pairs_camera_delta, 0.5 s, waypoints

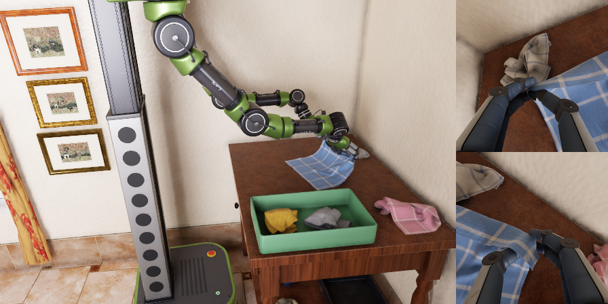R 527 18 1446, 71 53 46, 56 -3 -83, 0, tips 0 -3 141, 12 4 144, -12 6 144. L 465 -78 1651, 71 54 46, -12 73 -67, 0, tips 0 3 144, 12 -2 146, -12 -1 146. Base. Camera 1542, -5 -90 -43

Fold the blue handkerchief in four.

R: position x=+24 y=+0 z=+7 rotation rx=-0.1 ry=-1.7 rz=-0.8 grip=+1 thumb thumb_x=+0 thumb_y=+21 thumb_z=-14 index index_x=+0 index_y=-17 index_z=-10 middle middle_x=+0 middle_y=-20 middle_z=-10 | L: position x=+14 y=+3 z=+6 rotation rx=-0.1 ry=-2.0 rz=-0.9 thumb thumb_x=+0 thumb_y=-29 thumb_z=-21 index index_x=+0 index_y=+25 index_z=-15 middle middle_x=+0 middle_y=+23 middle_z=-15 | base forward=+0 left=+0 turn_left=+0.0
